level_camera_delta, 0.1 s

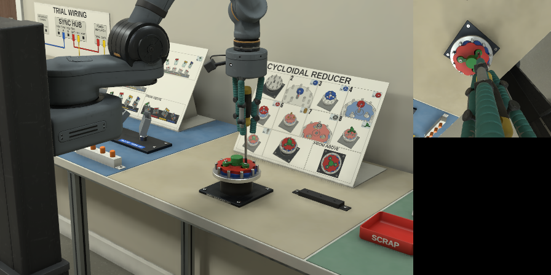R 99 471 1469, 1 100 0, 63 -1 -77, 26. Base. Camera 655, 0 32 95, 100 -1 0

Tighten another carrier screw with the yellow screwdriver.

R501498500500501499474
